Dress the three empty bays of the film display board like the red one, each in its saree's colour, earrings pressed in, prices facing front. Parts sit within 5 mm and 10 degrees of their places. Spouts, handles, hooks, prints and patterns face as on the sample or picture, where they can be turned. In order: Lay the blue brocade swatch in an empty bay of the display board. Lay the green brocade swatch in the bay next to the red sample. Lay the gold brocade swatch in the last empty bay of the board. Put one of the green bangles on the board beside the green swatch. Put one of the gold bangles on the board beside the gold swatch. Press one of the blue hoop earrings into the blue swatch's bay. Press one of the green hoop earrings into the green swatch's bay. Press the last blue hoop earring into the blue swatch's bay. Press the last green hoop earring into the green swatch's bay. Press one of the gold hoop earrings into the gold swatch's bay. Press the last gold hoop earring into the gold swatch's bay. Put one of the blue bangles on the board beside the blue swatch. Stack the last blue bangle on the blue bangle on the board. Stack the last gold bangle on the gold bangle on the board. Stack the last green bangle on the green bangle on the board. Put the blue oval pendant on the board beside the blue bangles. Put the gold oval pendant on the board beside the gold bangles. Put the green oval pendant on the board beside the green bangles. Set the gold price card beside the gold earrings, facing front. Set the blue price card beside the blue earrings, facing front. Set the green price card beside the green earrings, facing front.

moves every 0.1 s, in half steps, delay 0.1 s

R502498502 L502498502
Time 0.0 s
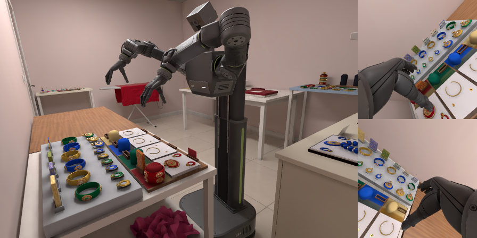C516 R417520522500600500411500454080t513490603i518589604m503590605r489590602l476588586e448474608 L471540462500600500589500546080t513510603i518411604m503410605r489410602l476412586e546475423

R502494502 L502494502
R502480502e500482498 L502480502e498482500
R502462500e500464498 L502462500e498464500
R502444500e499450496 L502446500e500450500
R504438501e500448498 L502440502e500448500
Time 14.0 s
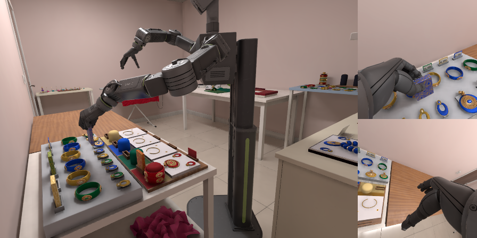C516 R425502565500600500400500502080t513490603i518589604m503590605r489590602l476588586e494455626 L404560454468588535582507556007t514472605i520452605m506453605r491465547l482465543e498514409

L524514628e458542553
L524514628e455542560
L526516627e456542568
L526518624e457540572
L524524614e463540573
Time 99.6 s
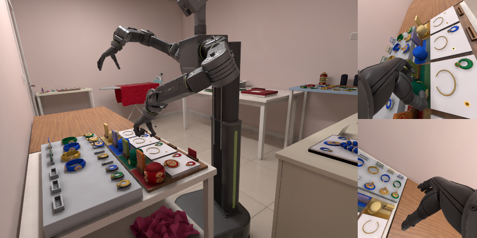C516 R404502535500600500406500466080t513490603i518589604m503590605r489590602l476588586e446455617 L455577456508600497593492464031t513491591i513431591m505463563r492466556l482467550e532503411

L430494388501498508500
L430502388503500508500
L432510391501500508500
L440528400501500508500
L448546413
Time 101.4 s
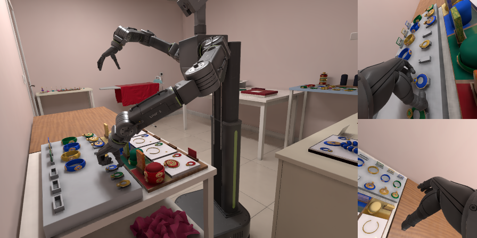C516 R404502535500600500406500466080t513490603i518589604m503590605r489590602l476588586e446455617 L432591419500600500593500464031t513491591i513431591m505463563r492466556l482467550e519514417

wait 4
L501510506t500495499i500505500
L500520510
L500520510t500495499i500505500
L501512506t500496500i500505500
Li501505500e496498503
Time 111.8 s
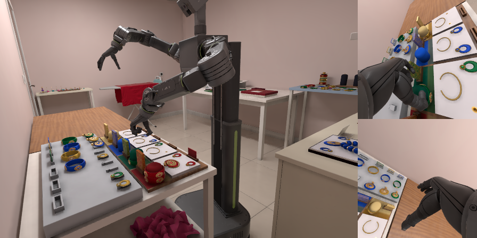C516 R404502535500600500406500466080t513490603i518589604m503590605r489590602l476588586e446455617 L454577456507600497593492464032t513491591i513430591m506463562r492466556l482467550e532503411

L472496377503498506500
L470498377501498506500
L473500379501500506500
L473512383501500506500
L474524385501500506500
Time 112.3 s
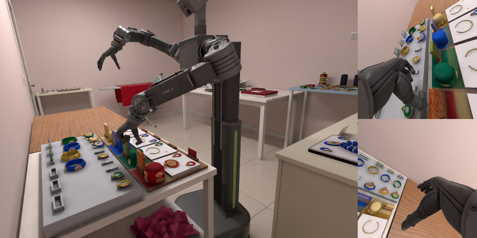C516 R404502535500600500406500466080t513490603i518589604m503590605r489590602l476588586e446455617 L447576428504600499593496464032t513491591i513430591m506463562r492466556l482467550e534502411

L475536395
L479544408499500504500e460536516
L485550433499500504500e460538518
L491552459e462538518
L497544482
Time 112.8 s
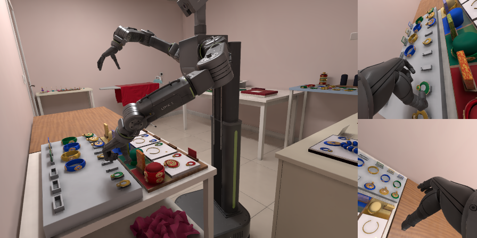C516 R404502535500600500406500466080t513490603i518589604m503590605r489590602l476588586e446455617 L442585407500600500593500464032t513491591i513430591m506463562r492466556l482467550e526509414

L501532496
L502516502
L502508502
hold
hold
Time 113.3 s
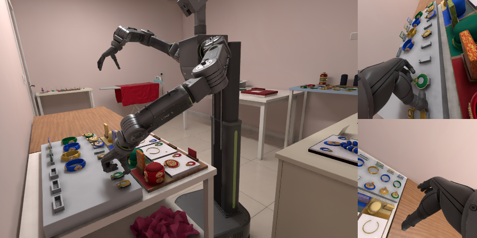C516 R404502535500600500406500466080t513490603i518589604m503590605r489590602l476588586e446455617 L442591405500600499593500464032t513491591i513430591m506463562r492466556l482467550e525512415

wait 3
L501496504
hold
L501496504
hold
hold
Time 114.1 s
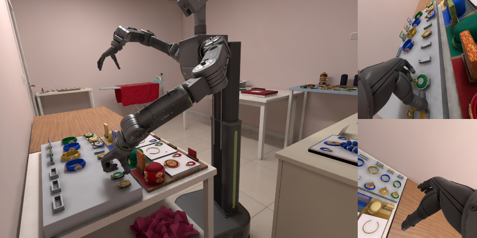C516 R404502535500600500406500466080t513490603i518589604m503590605r489590602l476588586e446455617 L441591406500600499593500464032t513491591i513430591m506463562r492466556l482467550e525512415

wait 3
L501510506502500500500t500495499i500505500
L502522510
L501522508t500495500i500505500
Lt501496500i501505500
Li501505500
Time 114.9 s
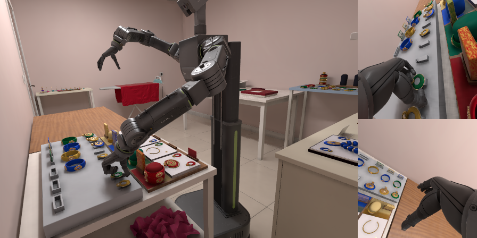C516 R404502535500600500406500466080t513490603i518589604m503590605r489590602l476588586e446455617 L441594407500600500593500464023t513485590i513436591m506463562r492466556l482467550e524514416

Li501505500
Lt500501500i500501500
Lt499500500i500501500m500500499r500500499
Lm500500498r500500498l501500498
Lt500498500i500502500m500500497r500500497
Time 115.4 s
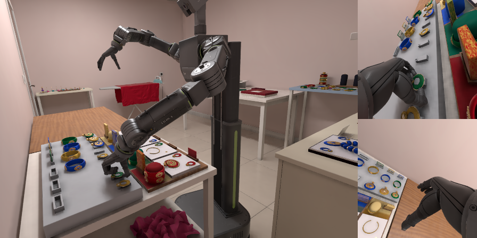C516 R404502535500600500406500466080t513490603i518589604m503590605r489590602l476588586e446455617 L441594407500600500593500464021t513485591i514438592m506463561r492466555l482467549e524514416

L500490502i500503499
L503480504t500498499m500500498l500499499
L503466504t500498499r499499499l500499499
L505452505
L516434522i500503500r500499499
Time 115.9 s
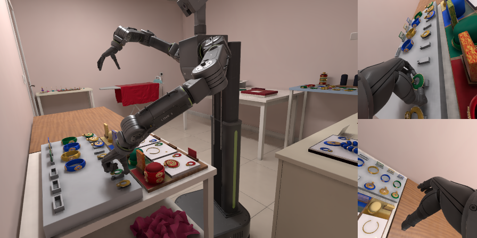C516 R404502535500600500406500466080t513490603i518589604m503590605r489590602l476588586e446455617 L442590407500600500593500464020t514484590i514439591m506463558r491466552l482466547e526511415

L531424544
L549424569
L562434587
L573456602e567454485
L576480609
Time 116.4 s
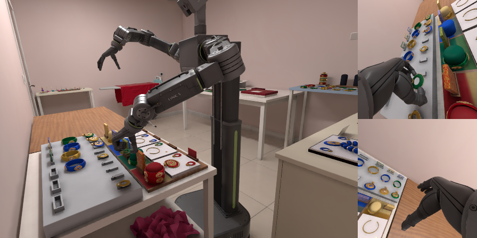C516 R404502535500600500406500466080t513490603i518589604m503590605r489590602l476588586e446455617 L452575421500600499593500464020t514484590i514439592m506463558r492465552l482466547e540500410

L579494613
L579504613
L578520611502500500500
L576536609
L576548607
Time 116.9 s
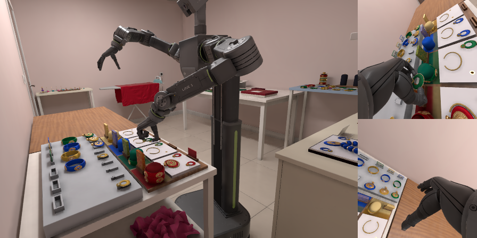C516 R404502535500600500406500466080t513490603i518589604m503590605r489590602l476588586e446455617 L468578445500600499593500464020t514484590i514439592m506463558r492465552l482466547e550498410

L573550604
L568550599
L563550589
L547554567
L531556544
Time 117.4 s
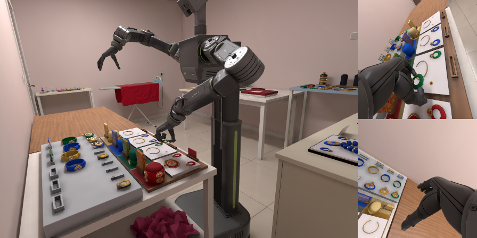C516 R404502535500600500406500466080t513490603i518589604m503590605r489590602l476588586e446455617 L482589465500600500593500464020t514484590i514439592m506463558r492465552l482466547e550507411

L516548522
L507534509
L502518502
hold
hold
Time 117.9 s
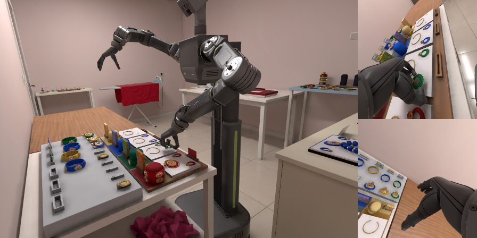C516 R404502535500600500406500466080t513490603i518589604m503590605r489590602l476588586e446455617 L484597468500600500593500464020t514484590i514439592m506463558r492465552l482466547e549512413

hold
hold
hold
L502500500
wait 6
L500502500
L498506500498502502500
L498512502
L500516502
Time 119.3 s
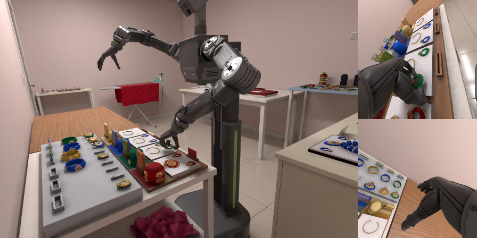C516 R404502535500600500406500466080t513490603i518589604m503590605r489590602l476588586e446455617 L484597468499600500593500464020t514484590i514439592m506463558r492465552l482466547e548513413

L502512502
L502506502
hold
hold
hold
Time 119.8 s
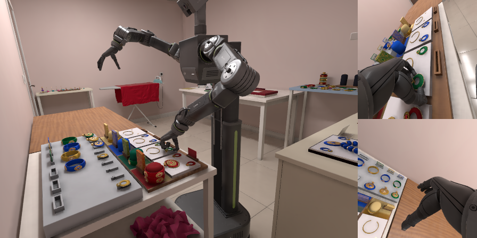C516 R404502535500600500406500466080t513490603i518589604m503590605r489590602l476588586e446455617 L484600468499600500593501463020t514484590i514439592m506463558r492465552l482466547e548514413

Li500502499
Lt501500500i500501500
Lt500501500i500499500
Lt500502500i500498500
Lt499502500
hold
Li500498500m500500501r500500501l500500501
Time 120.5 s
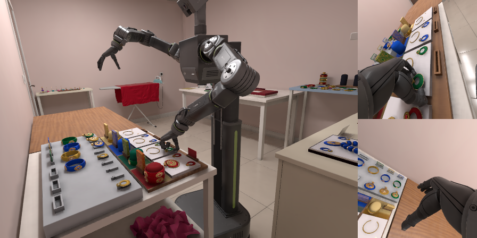C516 R404502535500600500406500466080t513490603i518589604m503590605r489590602l476588586e446455617 L484600468499600500593501463023t514486590i514437592m506463558r492465552l482466547e548514413

Li500499500m500500502r500500502
Lt500499500m500500503r500501502l500501502
Li500500499r500500502l500501502
Lm500500502
Lr500500501l500500501
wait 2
L502490500t499504500i499497500
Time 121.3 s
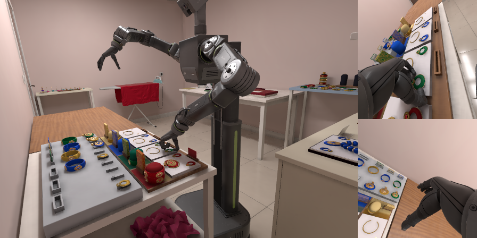C516 R404502535500600500406500466080t513490603i518589604m503590605r489590602l476588586e446455617 L484600468499600500593501463023t513485590i514436591m506463562r492466555l482467550e548514413

L503480495499500496500
L511480480494500485500t500503500
L517486469490500473500i500499500
L516496473492500477500
L510502488496500486500e485488496
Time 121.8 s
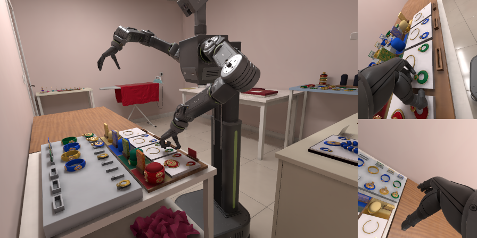C516 R404502535500600500406500466080t513490603i518589604m503590605r489590602l476588586e446455617 L486597463511599496592489464028t513489590i513433591m506463562r492466555l482467550e548510412

L504508497
L502510502
hold
hold
hold
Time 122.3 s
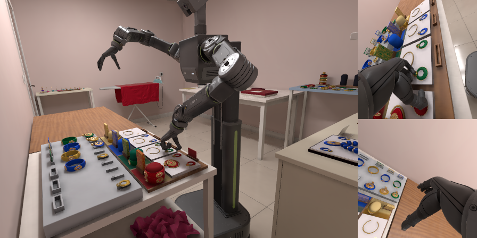C516 R404502535500600500406500466080t513490603i518589604m503590605r489590602l476588586e446455617 L487598463512599495592487464028t513489590i513433591m506463562r492466555l482467550e546509412

L502484502t500502500i500497501
L502464498
L493442483
L482432462500500502500t500501500
L468436436503498504500
L456446414503498506500
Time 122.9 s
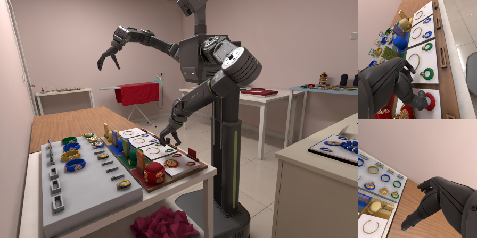C516 R404502535500600500406500466080t513490603i518589604m503590605r489590602l476588586e446455617 L485588459512599495592487464031t513490591i513430592m506463562r492466555l482467550e550502410

L450452401
L447456397501498506500
L447458397501498506500
L447466397503498506500
L447476395503498506500
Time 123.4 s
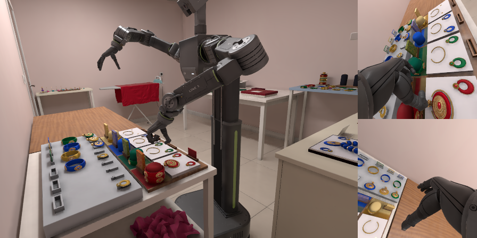C516 R404502535500600500406500466080t513490603i518589604m503590605r489590602l476588586e446455617 L473578437509600497593491465031t513491591i513430592m506463562r492466555l482467550e553496410

L445488393501498508500
L444494391501498508500
L444500391501498508500
L447510393
L450520399501500506500
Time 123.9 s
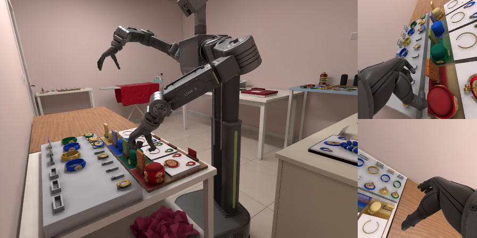C516 R404502535500600500406500466080t513490603i518589604m503590605r489590602l476588586e446455617 L461577412504600499594496466031t513491591i513430592m506463562r492466555l482467550e545499409

L453536410501498506500
L460548423
L473556446499498504500e436546518
L484556466
L494546487
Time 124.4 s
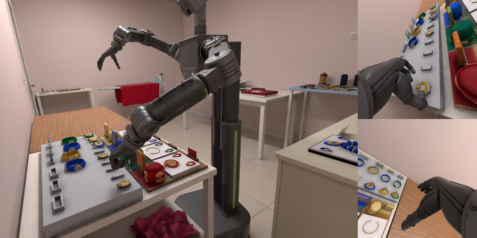C516 R404502535500600500406500466080t513490603i518589604m503590605r489590602l476588586e446455617 L452586394500600501594500467031t513491591i513430592m506463562r492466555l482467550e531508412

L500532498
L502518502
L502506502
hold
hold
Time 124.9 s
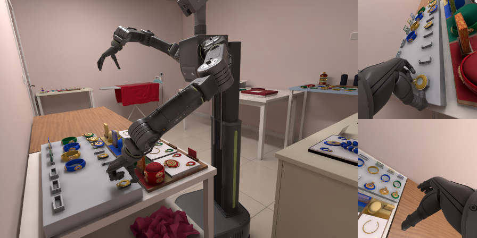C516 R404502535500600500406500466080t513490603i518589604m503590605r489590602l476588586e446455617 L451591393500600500595500467031t513491591i513430592m506463562r492466555l482467550e529511414

hold
hold
L503498504
hold
L501498504
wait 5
L503508504500502500500t500495500i500505500
L503518504
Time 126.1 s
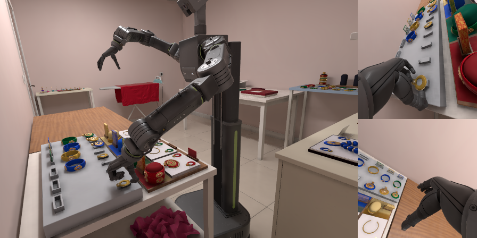C516 R404502535500600500406500466080t513490603i518589604m503590605r489590602l476588586e446455617 L451592393500600500594500467030t513490591i513431592m506463562r492466555l482467550e529511414

L501518504i500505500
Lt501496500i501505500
Li501505500
Li501505500
Lt500502500i500501500
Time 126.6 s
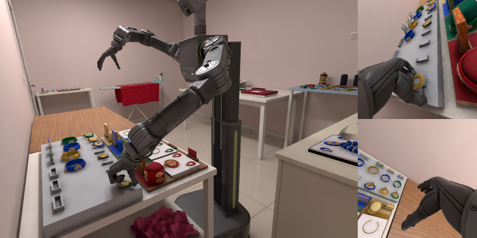C516 R404502535500600500406500466080t513490603i518589604m503590605r489590602l476588586e446455617 L451594393500600500594500466021t514484591i514438592m506463562r492466555l482467550e527513415

Lt500500499i500502499m500500499r500500499l500500499
Li500501499m500500498r500500498l500500498
Lt500497499i500502499m500500497
Lr499500498
Lm500500498l501500499
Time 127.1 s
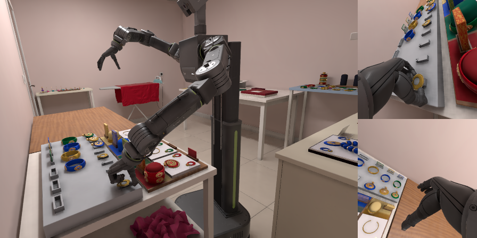C516 R404502535500600500406500466080t513490603i518589604m503590605r489590602l476588586e446455617 L451594393500600500594500466020t514484590i514439591m506463559r492466553l482467548e527513415

Li501503500
Lr500499499
hold
hold
L502490502
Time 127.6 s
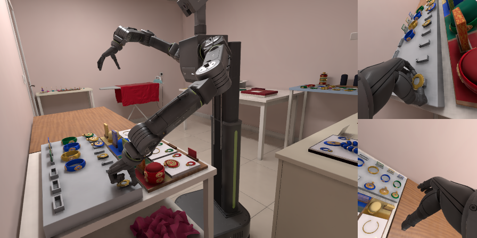C516 R404502535500600500406500466080t513490603i518589604m503590605r489590602l476588586e446455617 L451594393500600500594500466020t514484590i514439592m506463558r492465552l482467547e527513415

L502482502
L502466502
L501452506
L498440529
L497436559
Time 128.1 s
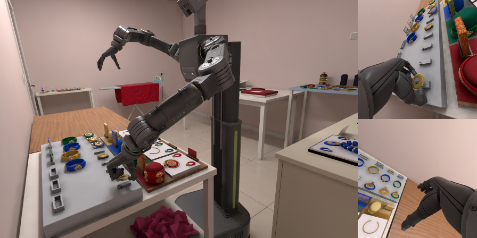C516 R404502535500600500406500466080t513490603i518589604m503590605r489590602l476588586e446455617 L451587394500600500594500466020t514484590i514439592m506463558r492465552l482467547e531508413

L494442590e528450483
L493450612
L493458623502502500500
L492464629
L490474629
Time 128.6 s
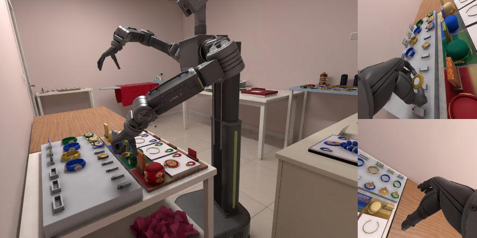C516 R404502535500600500406500466080t513490603i518589604m503590605r489590602l476588586e446455617 L449576417500600500594500466020t514484590i514439592m506463558r492465552l482467547e536499410

L490484631
L491492633
L491496633e460504506
L491498633
L490498631
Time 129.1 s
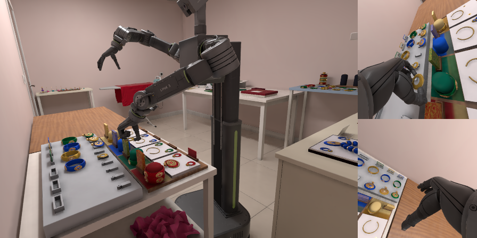C516 R404502535500600500406500466080t513490603i518589604m503590605r489590602l476588586e446456617 L446575446500600500594500466020t514484590i514439592m506463558r492465552l482467547e530499411

L490498631
L492500631
L492506631500500502500
L490514629
L490522629e423550551
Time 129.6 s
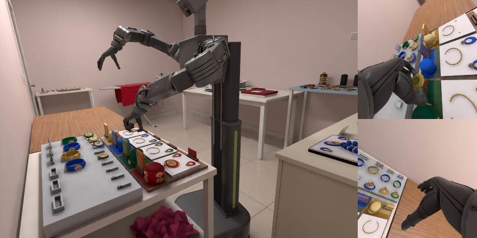C516 R404502535500600500406500466080t513490603i518589604m503590605r489590602l476588586e446456617 L443576475500600500594500466020t514484590i514439592m506463558r492465552l482467547e516508417

L492526627
L492526627
L492526627500502500500
L492526627
L494528629e435550587
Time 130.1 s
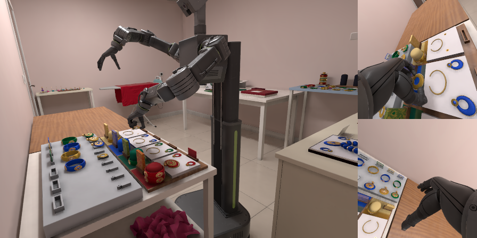C516 R404502535500600500406500466080t513490603i518589604m503590605r489590602l476588586e446455617 L441582503501600500594499465020t514484590i514439592m506463558r492465552l482467547e500520431

L492528627e438546595
L491526625e445542598
L492526619e455540598
L495528608e466536594
L498536579e482532576
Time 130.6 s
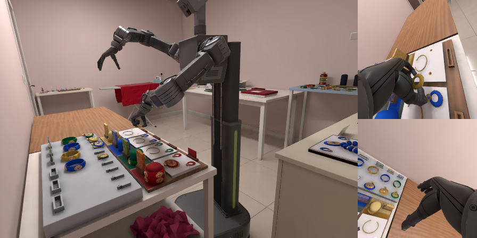C516 R403502536500600500406500466080t513490603i518589604m503590605r489590602l476588586e446455617 L438588530501600500594499465020t514484590i514439592m506463558r492465552l482467547e488530453

L500544551e494528554
L501542522
L501532508
L502518500
hold
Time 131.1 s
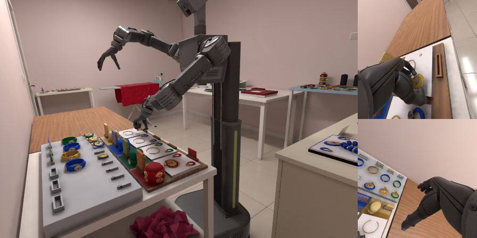C516 R403502535500600500406500466080t513490603i518589604m503590605r489590602l476588586e446455617 L438596537501600500594499465020t514484590i514439592m506463558r492465552l482467547e488534460

hold
hold
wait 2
L503500495
hold
L503500495
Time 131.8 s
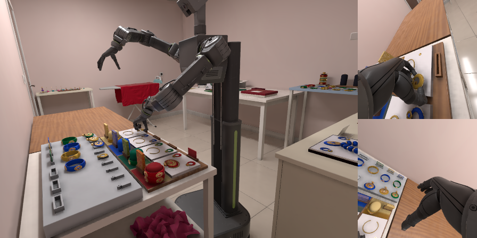C516 R403502536500600500406500466080t513490603i518589604m503590605r489590602l476588586e446455617 L438597537500600500594500465020t514484590i514439592m506463558r492465552l482467547e488535460

hold
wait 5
L500500500498500502500
L498504500
L498510500498500502500
L500514500
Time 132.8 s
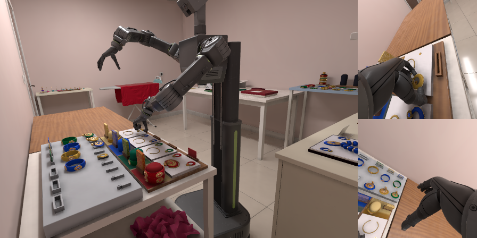C516 R403502536500600500406500466080t513490603i518589604m503590605r489590602l476588586e446455617 L437597536499600499594500465020t514484590i514439592m506463558r492465552l482467547e488535461

L502512500
hold
hold
hold
Li500503499
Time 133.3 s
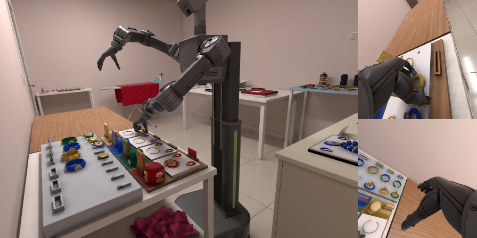C516 R403502536500600500406500466080t513490603i518589604m503590605r489590602l476588586e446455617 L437599537499600499594500465020t514484590i514439592m506463558r492465552l482467547e489536461

Lt500499500i500501500
Lt500501500i500499500
Lt500502500
Lt500503500i500498500
Lt500502500
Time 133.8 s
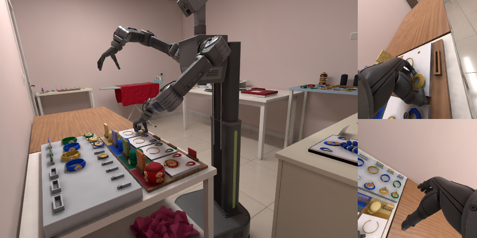C516 R403502536500600500406500466080t513490603i518589604m503590605r489590602l476588586e446455617 L437599537499600499594500465022t514485590i514437592m506463558r492465552l482467547e489536461

hold
Lt500499500m500500502r500500502l500500501
Lm500500503
Li499500499
Lm500500502r500500502l500500501
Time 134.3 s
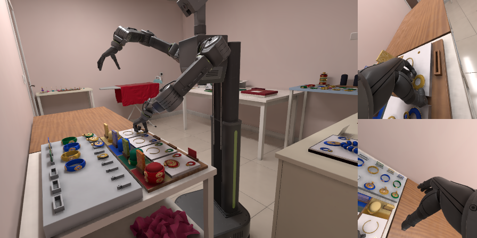C516 R403502536500600500406500466080t513490603i518589604m503590605r489590602l476588586e446455617 L437599537499600499594500465023t514486590i513436591m506463561r492465554l482467548e489536461

Ll500500501
Ll500500501
Lr500501501l500500501
L504496497t499503500i499497500
L503488495i500496500
L505480493499500496500
L511480480496500485500
L517488469492500473500t500501500
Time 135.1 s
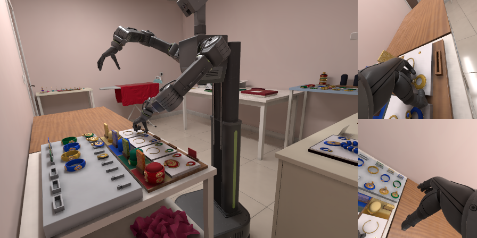C516 R404502536500600500406500466080t513490603i518589604m503590605r489590602l476588586e446455617 L438597536501600499594499465027t513488590i513433591m506463562r492466556l482467550e488534460

L516496471492500477500
L512504484
L505506493499500496500
L504508497
L502506500
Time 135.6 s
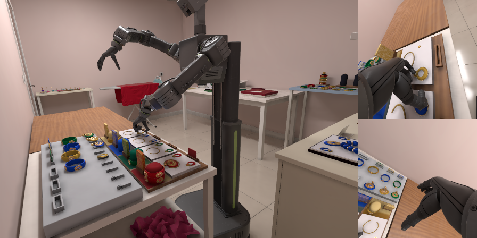C516 R403502535500600500406500466080t513490603i518589604m503590605r489590602l476588586e446455617 L440597531512599495593487465028t513489591i513432591m506463562r492466556l482467550e487532458

hold
Li499500501
hold
Li499499501
L504498497t500502500i499497501
L504484497i499496501e491486495
L501464494
